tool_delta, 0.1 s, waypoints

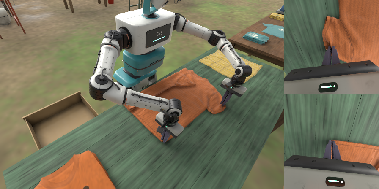R 148 718 387, 0 100 0, -67 0 74, 4. L 572 718 659, 0 100 -1, -65 0 76, 4. Base. Camera 1544, 3 71 71, 100 -4 0

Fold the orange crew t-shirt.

R500503489500500500502 L500505476500500500502 B500500500
